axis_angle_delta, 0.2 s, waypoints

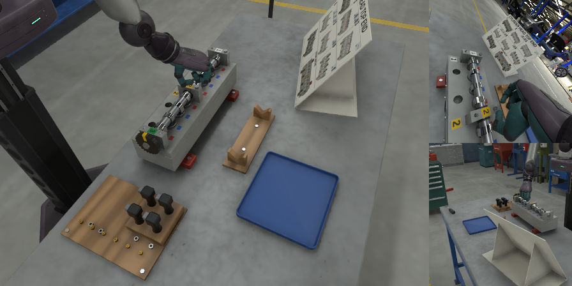R 536 210 1021, 2 2 -100, 68 73 3, 7, tips 17 31 106, 18 63 108, 7 43 74, -10 41 66, -22 39 59. Base. Camera 909 -358 1568, -33 56 -76, 89 45 -5

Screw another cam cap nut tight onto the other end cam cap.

position: -0.5 -3.6 3.0; rotation: -0.02 0.02 1.00 3.0; gripper: 0.8; thumb: 0.0 -0.1 0.0; index: 0.0 0.0 0.0; middle: 0.0 0.0 0.0; ring: 0.0 0.0 0.0; little: 0.0 0.0 -0.1
base: 0.0 0.0 0.0
